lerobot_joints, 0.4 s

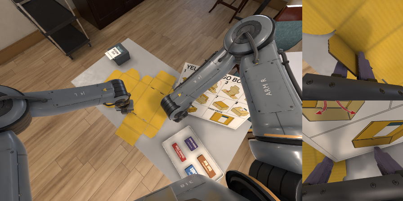R joints 101 22 -138 129 -70 -31 64, 353 -237 828, 28 -29 -91, -74 -67 -2, 94. L joints 100 6 -129 95 -54 6 -19, 451 50 821, 2 4 -100, -29 -96 -4, 22. Torso joints 478. Base. Head -20 69. Camera 212 -20 1505, 34 -13 -93, -35 -94 0
{"right_j1.pos": 100.8, "right_j2.pos": 21.5, "right_j3.pos": -138.0, "right_j4.pos": 129.1, "right_j5.pos": -69.7, "right_j6.pos": -30.5, "right_j7.pos": 63.6, "right_grip.pos": 100, "left_j1.pos": 99.8, "left_j2.pos": 5.9, "left_j3.pos": -129.2, "left_j4.pos": 94.8, "left_j5.pos": -53.5, "left_j6.pos": 5.7, "left_j7.pos": -19.1, "left_grip.pos": 24, "t1.pos": 477.8, "forward.pos": 0.0, "left.pos": 0.0, "turn_left.pos": 0.0, "pan.pos": -20.4, "tilt.pos": 68.8}

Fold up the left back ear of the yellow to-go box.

{"right_j1.pos": 100.6, "right_j2.pos": 22.0, "right_j3.pos": -139.1, "right_j4.pos": 129.3, "right_j5.pos": -70.5, "right_j6.pos": -31.0, "right_j7.pos": 64.5, "right_grip.pos": 100, "left_j1.pos": 100.1, "left_j2.pos": 5.5, "left_j3.pos": -130.5, "left_j4.pos": 94.4, "left_j5.pos": -55.5, "left_j6.pos": 5.3, "left_j7.pos": -19.0, "left_grip.pos": 13, "t1.pos": 477.7, "forward.pos": 0.0, "left.pos": 0.0, "turn_left.pos": 0.0, "pan.pos": -20.4, "tilt.pos": 68.7}
